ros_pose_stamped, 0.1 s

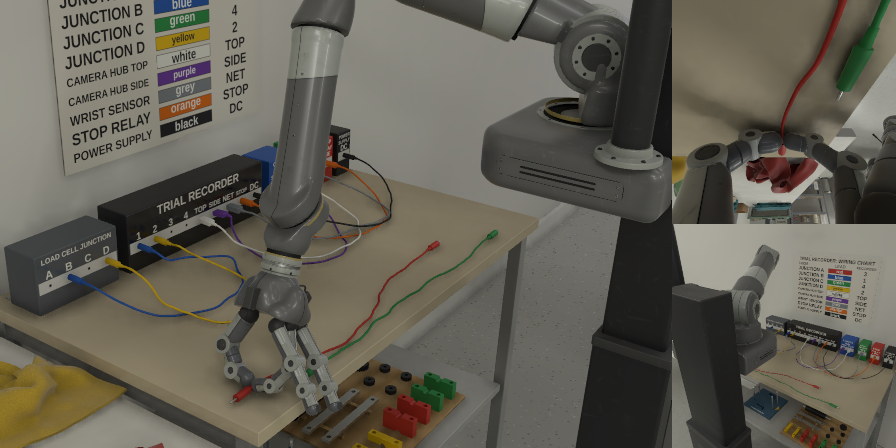R 345 466 6, -5 42 -91, -100 -4 4, 1, tips 0 -15 157, 30 124 157, 0 9 161, -30 125 157. Base. Camera -388 1323 761, 52 -76 -40, -82 -58 3
pose: {position: {x: 0.3449, y: 0.4658, z: 0.0059}, orientation: {x: -0.699, y: 0.681, z: 0.171, w: 0.135}}
gripper: {position: 0.0006}
thumb: {thumb_x: 0.0000, thumb_y: -0.0148, thumb_z: 0.1574}
index: {index_x: 0.0303, index_y: 0.1242, index_z: 0.1571}
middle: {middle_x: 0.0000, middle_y: 0.0090, middle_z: 0.1605}
ring: {ring_x: -0.0303, ring_y: 0.1247, ring_z: 0.1568}
base: {forward: 0.0000, left: 0.0000, turn_left: 0.000}

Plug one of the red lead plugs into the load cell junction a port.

pose: {position: {x: 0.3438, y: 0.4655, z: 0.0040}, orientation: {x: -0.699, y: 0.682, z: 0.172, w: 0.133}}
gripper: {position: 0.0000}
thumb: {thumb_x: 0.0000, thumb_y: -0.0126, thumb_z: 0.1556}
index: {index_x: 0.0303, index_y: 0.1172, index_z: 0.1631}
middle: {middle_x: 0.0000, middle_y: 0.0020, middle_z: 0.1555}
ring: {ring_x: -0.0303, ring_y: 0.1178, ring_z: 0.1627}
base: {forward: -0.0002, left: 0.0000, turn_left: 0.000}
